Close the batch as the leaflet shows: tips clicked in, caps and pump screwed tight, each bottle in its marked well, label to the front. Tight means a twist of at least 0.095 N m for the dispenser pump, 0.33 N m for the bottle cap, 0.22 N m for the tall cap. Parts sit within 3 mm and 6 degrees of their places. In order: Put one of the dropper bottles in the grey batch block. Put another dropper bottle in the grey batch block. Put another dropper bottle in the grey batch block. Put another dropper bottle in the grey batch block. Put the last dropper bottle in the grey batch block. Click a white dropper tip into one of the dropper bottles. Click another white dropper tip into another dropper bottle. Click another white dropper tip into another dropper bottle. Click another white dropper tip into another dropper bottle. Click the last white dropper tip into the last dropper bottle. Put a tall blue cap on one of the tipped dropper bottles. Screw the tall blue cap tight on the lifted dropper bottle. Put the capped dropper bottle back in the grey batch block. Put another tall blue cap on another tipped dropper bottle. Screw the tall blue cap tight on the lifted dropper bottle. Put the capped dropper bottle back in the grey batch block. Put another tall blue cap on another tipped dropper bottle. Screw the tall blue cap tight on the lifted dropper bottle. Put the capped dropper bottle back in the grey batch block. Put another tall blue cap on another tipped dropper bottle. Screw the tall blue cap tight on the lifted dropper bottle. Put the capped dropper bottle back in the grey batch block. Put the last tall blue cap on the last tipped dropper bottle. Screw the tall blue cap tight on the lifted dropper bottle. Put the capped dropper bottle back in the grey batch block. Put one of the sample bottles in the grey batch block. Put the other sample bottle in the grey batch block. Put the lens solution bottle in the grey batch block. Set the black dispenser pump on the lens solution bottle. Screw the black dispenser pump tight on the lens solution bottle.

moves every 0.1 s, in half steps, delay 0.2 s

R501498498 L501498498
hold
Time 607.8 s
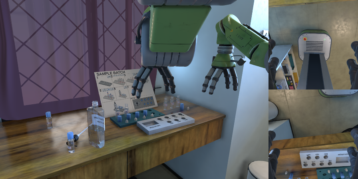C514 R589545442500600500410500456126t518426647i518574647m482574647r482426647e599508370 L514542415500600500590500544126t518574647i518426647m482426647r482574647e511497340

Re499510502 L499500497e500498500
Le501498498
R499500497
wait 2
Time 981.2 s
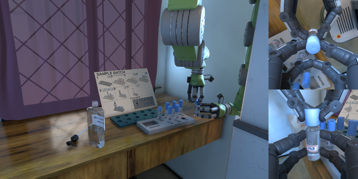C514 R584588486401500484484500599019t518483645i518517645m482518645r482483645e623531447 L578574486500600500493500400016t519515645i518484646m482495642r482504642e545508416

L510498507500614500500e509514514
Re502498505 L511498506500608500500e508512511
L506498501500570500500
L501498498499528502500
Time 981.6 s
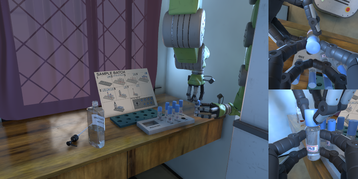C514 R584588486401500484484500599019t518483645i518517645m482518645r482483645e623532446 L579574489500600500423500437016t519515645i518484646m482495642r482504642e546510419

hold
hold
L502498496500532500500
L506498497500560500500
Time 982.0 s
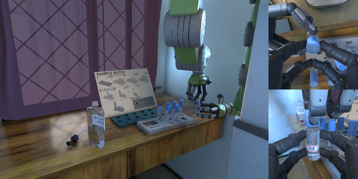C514 R584588486401500484484500599019t518483645i518517645m482518645r482483645e623531447 L580574489500600500407500464016t518515645i518484646m482495642r482504642e547511420

L506498497499548502500
hold
hold
hold
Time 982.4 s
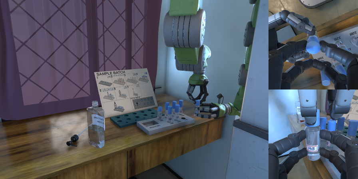C514 R584588486401500484484500599019t518483645i518517645m482518645r482483645e623532447 L581574489500600500400500491016t519515645i518484646m482495642r482504642e547512420

R500498500500500500500 L500498496500512500500
L500498496500522500500
hold
L500498496499506502500
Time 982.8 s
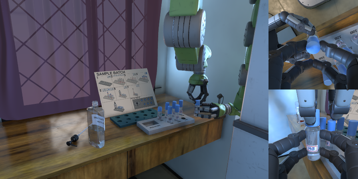C514 R584588486401500485485500599019t518483645i518517645m482518645r482483645e623532447 L582574490500600500400500495016t519515645i518484646m482495642r482504642e547512420

Li499553456
Ri500458473m500457472
L497500496500498500500t500464478i499551460m500540467r500461468
R501500498 L496500495500488500500t500469483i499545469m500534475r500467476
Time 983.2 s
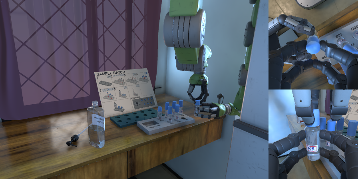C514 R584587486401500485485500599018t518482645i518517645m482517645r482483645e623532447 L582574490500600500400500502016t519516645i518484646m482495642r482504642e548512420

L494498494499476502500t500475487i499539476m500528482r500473482
L494498494499480502500t499478490i499536480m500525486r500476486
Lt499479491i499533483m500522488r500479488
Lt500481492i499531485m500520489r500481490
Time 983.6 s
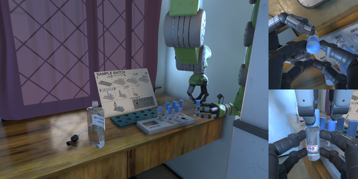C514 R584588486401500485485500599019t518482645i518517645m482517645r482483645e623532447 L582574489500600500400500494016t519516646i518484646m482495643r482504642e547511420

Lt500481492i499529485m500519489r500482490
Lt500486494i499522490m500514493r500487493
Lt500495498i500508497m500505498r500495498
Lt500501500i500499500m500499500r500500499
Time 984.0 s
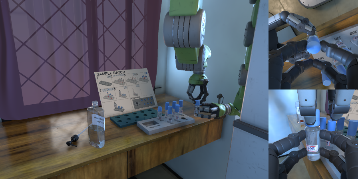C514 R584588486401500484484500599019t518482645i518517645m482517645r482483645e623531447 L581574489500600500400500491017t518517646i518484646m482495643r482505643e547511420

Lm500499500r500501500
Lt500502500i500499500m500499500r500501500
L499500497t500502500i500499500m500498500r500502500
Lt500506500i500496500m500492501r500507501
